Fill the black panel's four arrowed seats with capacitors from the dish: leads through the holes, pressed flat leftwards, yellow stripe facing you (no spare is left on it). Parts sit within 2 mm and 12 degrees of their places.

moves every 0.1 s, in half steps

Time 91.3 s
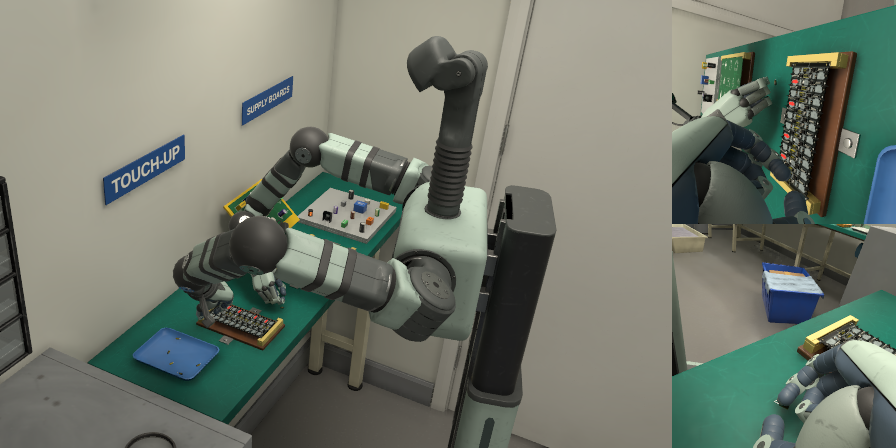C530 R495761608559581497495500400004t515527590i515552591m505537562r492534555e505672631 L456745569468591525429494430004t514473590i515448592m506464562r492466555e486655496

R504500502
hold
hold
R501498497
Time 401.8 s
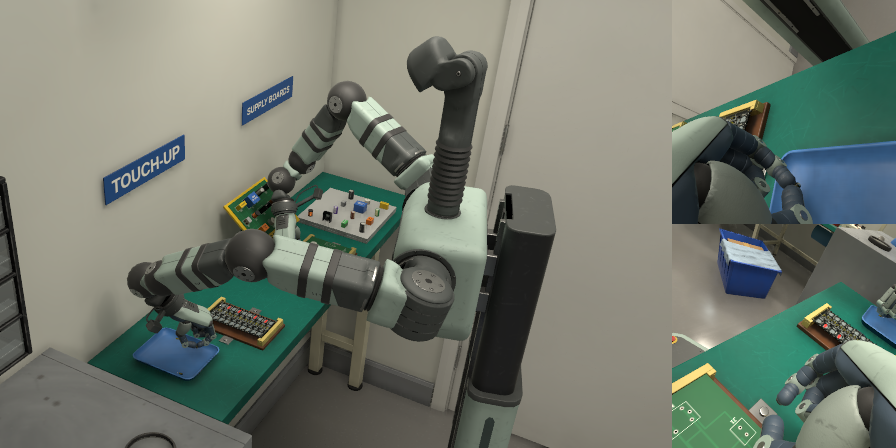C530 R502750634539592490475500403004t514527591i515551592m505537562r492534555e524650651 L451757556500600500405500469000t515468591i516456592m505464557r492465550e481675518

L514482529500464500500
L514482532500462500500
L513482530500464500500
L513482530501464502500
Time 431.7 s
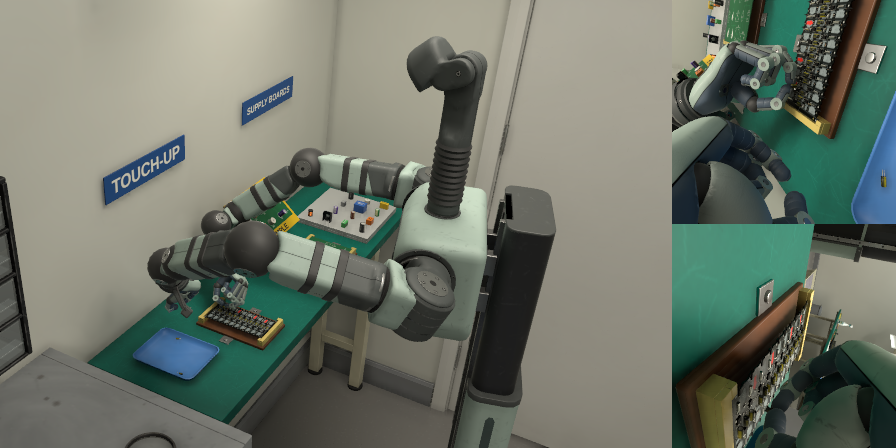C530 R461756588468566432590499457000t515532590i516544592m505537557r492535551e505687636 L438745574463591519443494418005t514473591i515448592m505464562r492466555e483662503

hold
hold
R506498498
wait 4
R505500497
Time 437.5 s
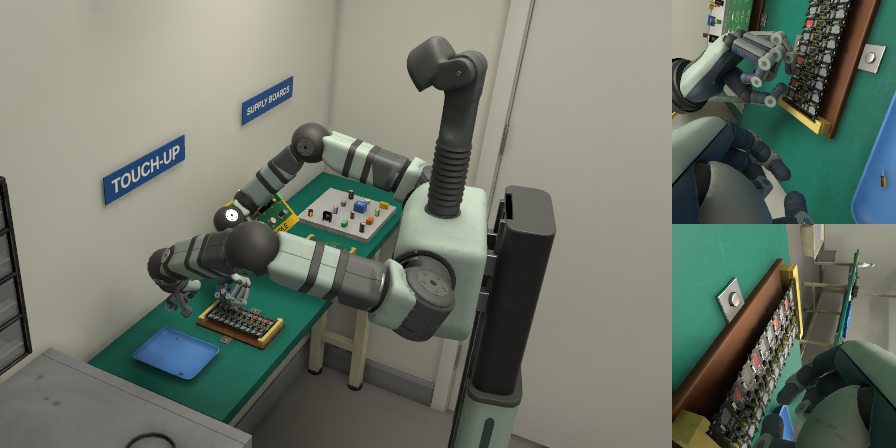C530 R462755588459578453573497431004t515528591i515552592m505536562r492534555e506670632 L438745574463591519443494418005t514473591i515448592m505464562r492466555e483662503

R503500498510532486500
R503500498510532486500
R503500498509534484500
R502498499509534484500
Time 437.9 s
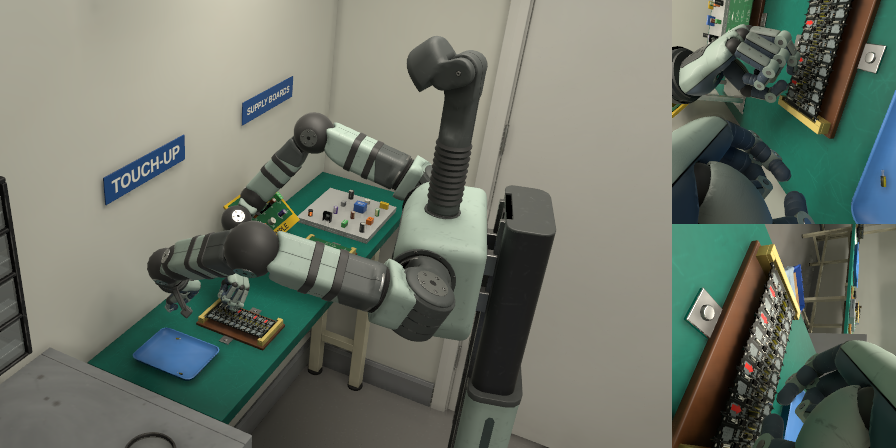C530 R462756588458585467556495417004t515528591i515552592m505536562r492534555e507663630 L438745574463591519443494418005t514473591i515448592m505464562r492466555e483662503

R502498499506532484500
R502498499506532484500
R502500499506532484500
R501500497503532483500
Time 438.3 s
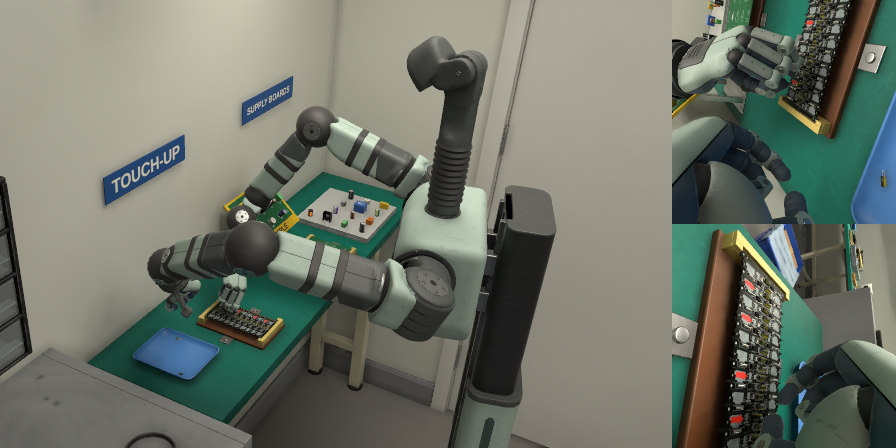C530 R462756589464592483530494405004t515528591i515552592m505536562r492534555e508658628 L438745574463591519443494418005t514473591i515448592m505464562r492466555e483662503

R501500497501532483500
R502498499501532483500
R503500501501532483500
R500500500501532483500
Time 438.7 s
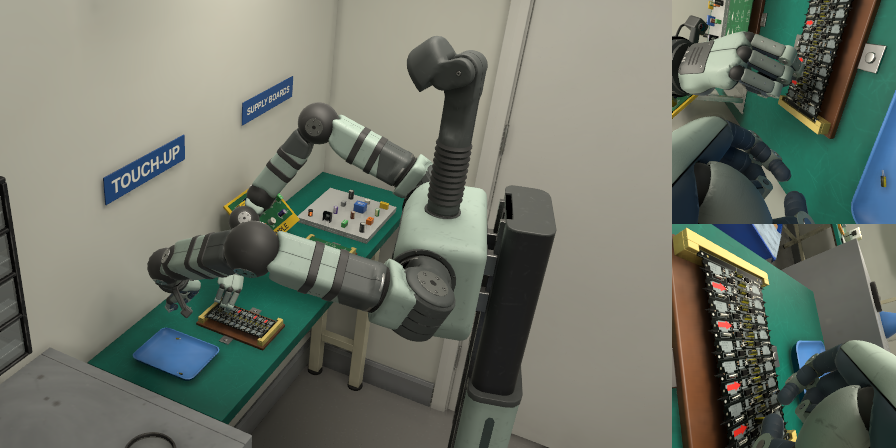C530 R462756589474596491505492400004t515528591i515552592m505536562r492534555e509656628 L438745574463591519443494418005t514473591i515448592m505464562r492466555e483662503

R500500500498532482500
R500500500496532483500
R500500500496532483500
R501500502496532483500
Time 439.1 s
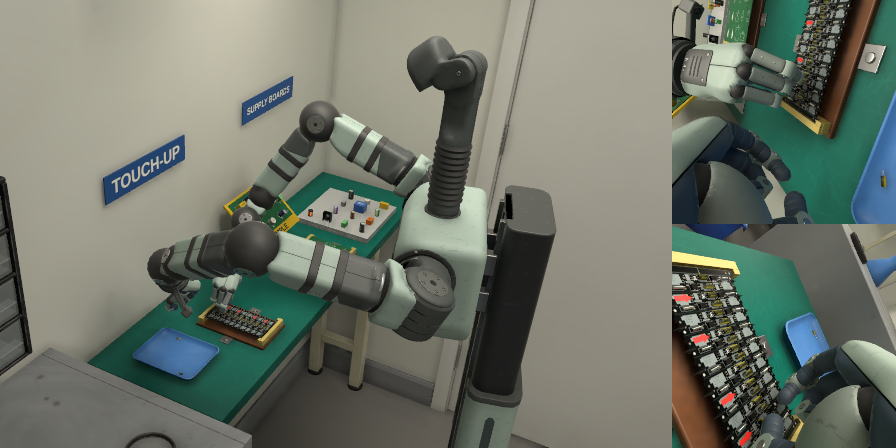C530 R462757589485599493480490403004t515528591i515552592m505536562r492534555e509655629 L438745574463591519443494418005t514473591i515448592m505464562r492466555e483662503

R501500502494532484500
R501500502492534484500
R501502502493530486500
R502506499494518492500
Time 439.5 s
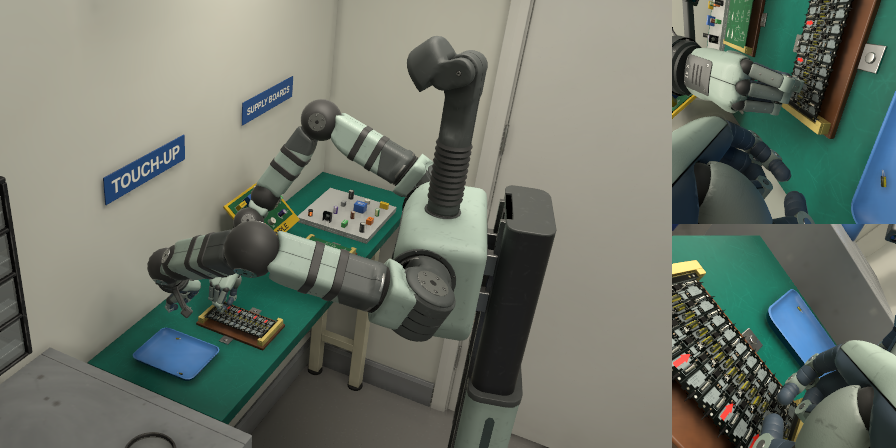C530 R462757589494599491457489410004t515528591i515552592m505536562r492534555e510656632 L438745574463591519443494418005t514473591i515448592m505464562r492466555e483662503

R501508497
R498504494
R499502491
R499500491
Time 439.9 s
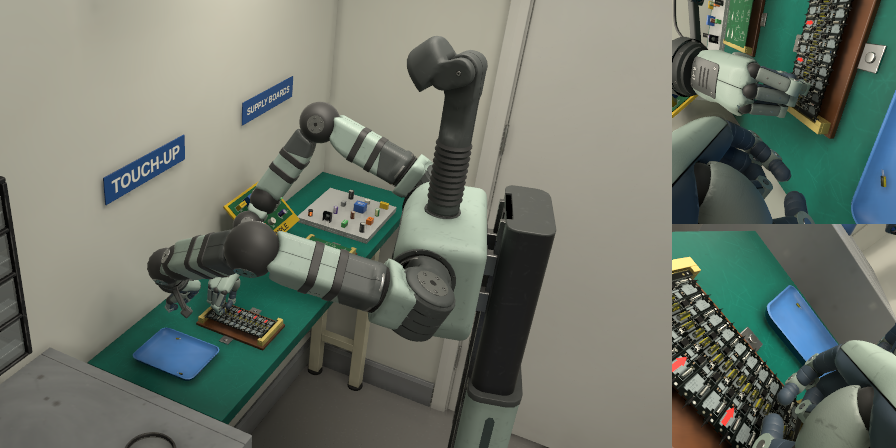C530 R461759588495599490456489411004t515528591i515552592m505536562r492534555e509657632 L438745574463591519443494418005t514473591i515448592m505464562r492466555e483662503

R498500489
R498500489
R499498491
R497498492
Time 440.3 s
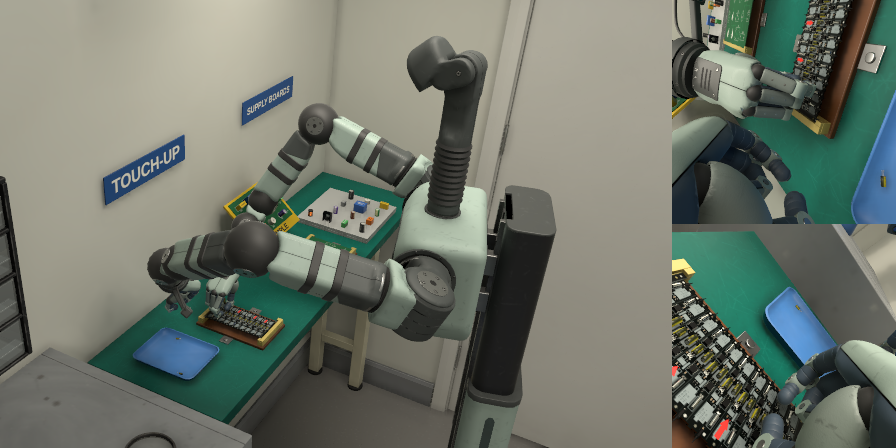C530 R461759586495599490456489411004t515528591i515552592m505536562r492534555e509657630 L438745574463591519443494418005t514473591i515448592m505464562r492466555e483662503

R497498492
R499500496
R502502499
Rt499499500
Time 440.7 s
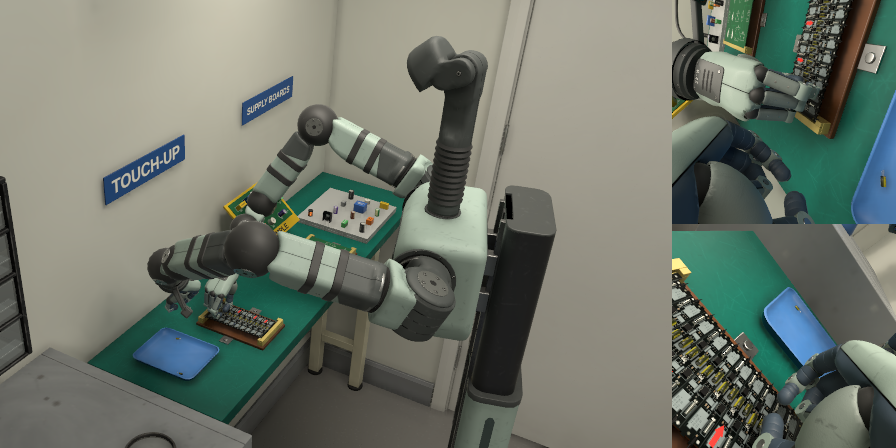C530 R460759585495599490456489411004t515528590i515552592m505536562r492534555e508658630 L438745574463591519443494418005t514473591i515448592m505464562r492466555e483662503

hold
hold
R500500500
hold
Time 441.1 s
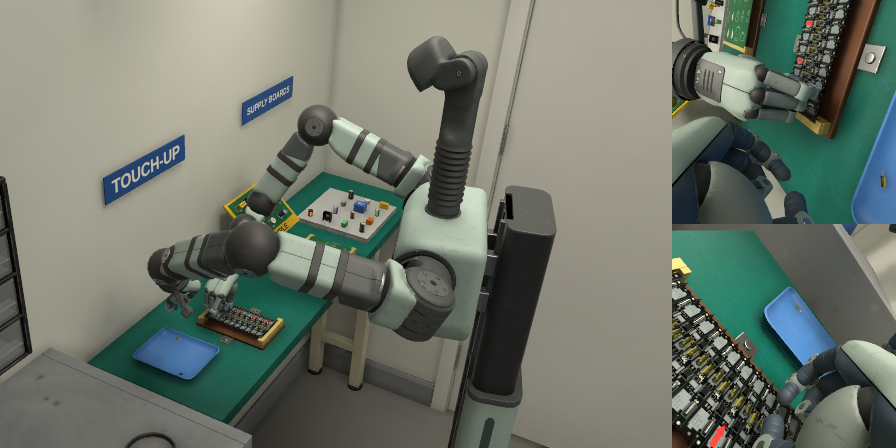C530 R460759585495599490456489411004t515527590i515552592m505536562r492534555e508658630 L438745574463591519443494418005t514473591i515448592m505464562r492466555e483662503

hold
R509488511501500497500
R521478524499498496500
R537478541499494491500
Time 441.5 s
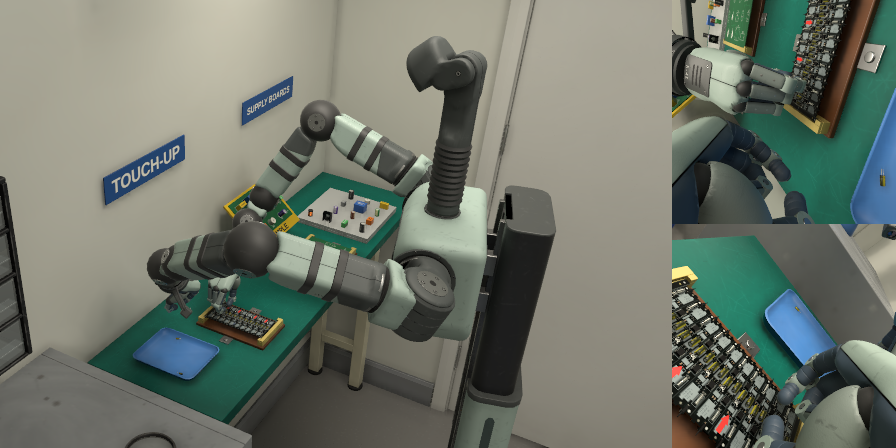C530 R463756589497599490457490410004t514527590i515552592m505536562r492534555e510656631 L438745574463591519443494418005t514473591i515448592m505464562r492466555e483662503

R551482555497492485500
R558488565496490483500
R561490570497490481500
R562490572497490481500
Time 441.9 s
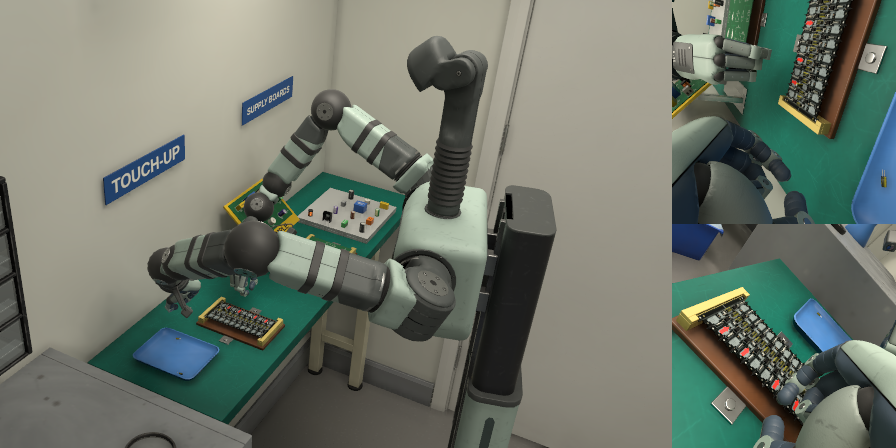C530 R474754601509599488461493408004t514527590i515552592m505536562r492534555e515652639 L438745574463591519443494418005t514473591i515448592m505464562r492466555e483662503

R562490572498490482500
R562490572499490481500
R562488572498490479500
R561488570498490479500
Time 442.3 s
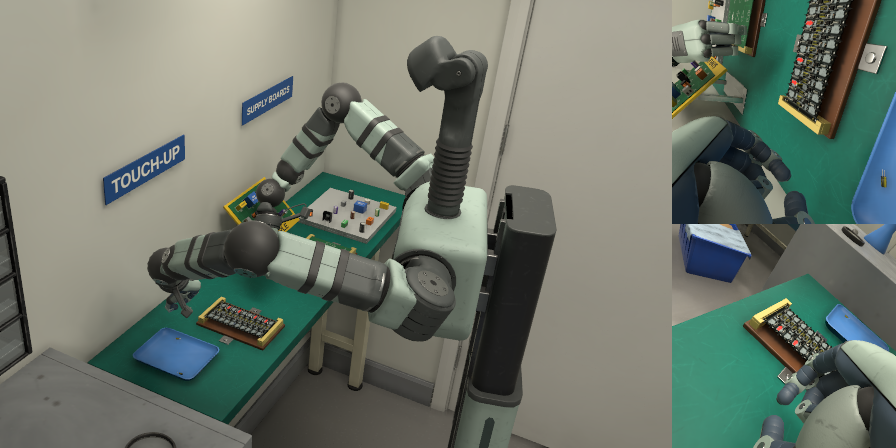C530 R487752617524596488467496406004t514527590i515552592m505536562r492534555e521650647 L438745574463591519443494418005t514473591i515448592m505464562r492466555e483662503

R561490570499490481500
R563490569499490481500
R559490567501490483500
R535492539501494490500
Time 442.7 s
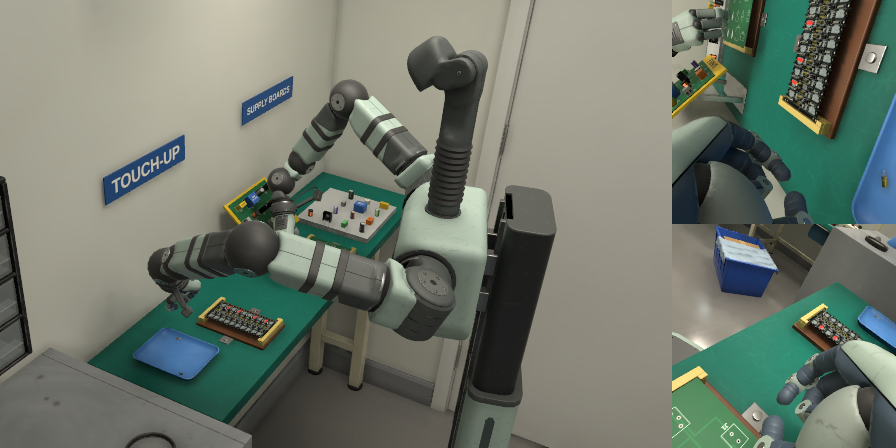C530 R502750634538592489475499403004t514527590i515552592m505536562r492534555e525650652 L438745574463591519443494418005t514473591i515448592m505464562r492466555e483662503

R513496513
hold
hold
hold
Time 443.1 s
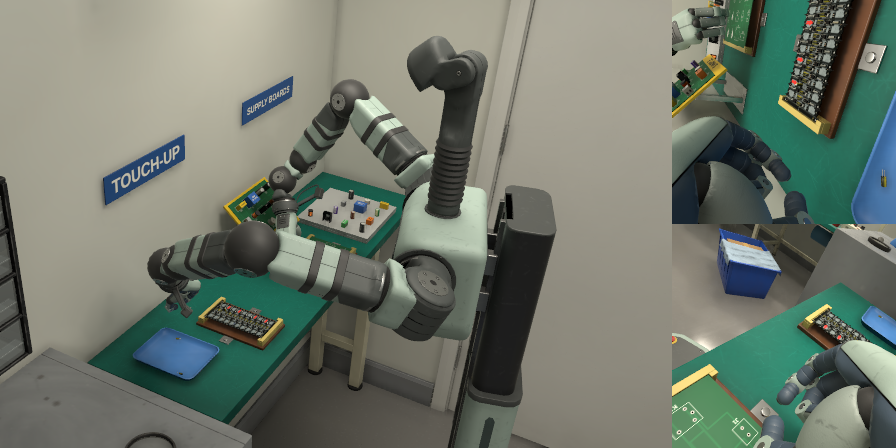C530 R502750635539592490475499403004t514527590i515552592m505536562r492534555e526650652 L438745574463591519443494418005t514473591i515448592m505464562r492466555e483662503

R502500496
R488500482501502504500
R463500455501506512500
R447500435501508516500
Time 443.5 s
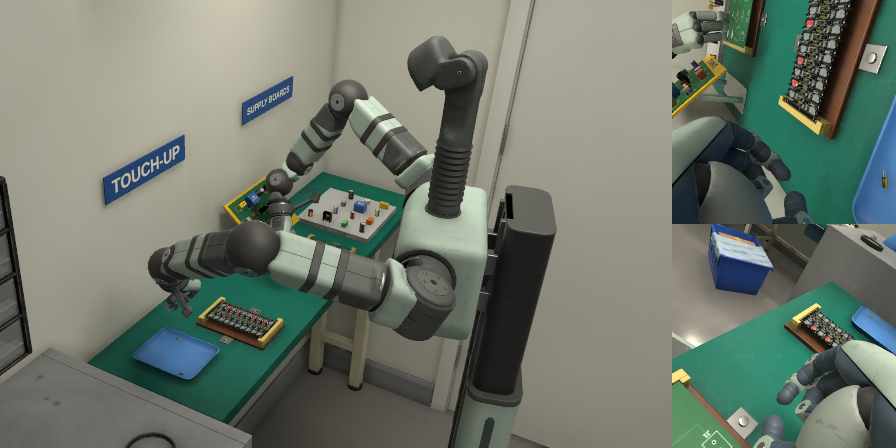C530 R498750630535593489473499404004t514527590i515552592m505536562r492534555e525650651 L438745575463591518443494418005t514473591i515448592m505464562r492466555e483662503

R441500429501510519500
R441498429502510521500
R442498431502510521500e484502479
R442498431502510521500
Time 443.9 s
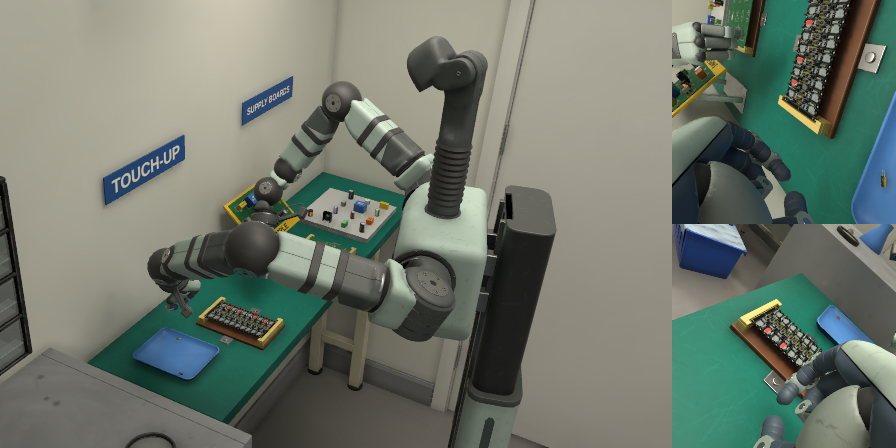C530 R485750615521597488467496406004t514527590i515552592m505536562r492534555e521649646 L438745574463591519443494418005t514473591i515448592m505464562r492466555e483662503

R442500431502512521500
R442504431503512519500
R445506431503510519500
R447510435503510519500
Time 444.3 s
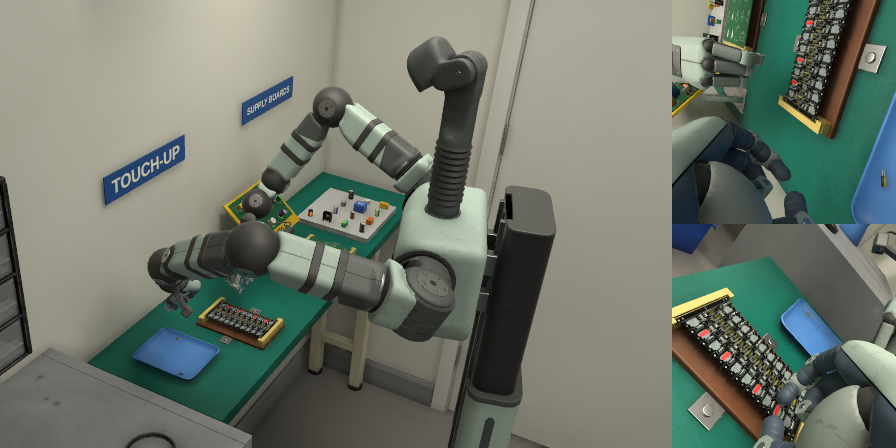C530 R469752598504599489459492409004t514527590i515552592m505536562r492534555e516650639 L438745574463591519443494418005t514473591i515448592m505464562r492466555e483662503

R451516441503510519500
R462520453503506515500
R476524471500504507500
R488520486499502503500
